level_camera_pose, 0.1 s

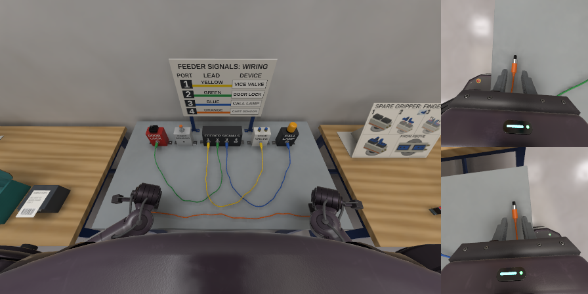R 408 666 137, 42 91 -1, -3 0 -100, 30. L -314 668 153, -42 91 1, 2 0 100, 30. Base. Head 0 55. Camera 724, 0 82 57, 100 0 0
R602667284542591499497500400030 L422667288458591501502500600030 B500500500 E500500

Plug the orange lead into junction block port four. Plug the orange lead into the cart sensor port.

R602667284542591499498500400030 E499500
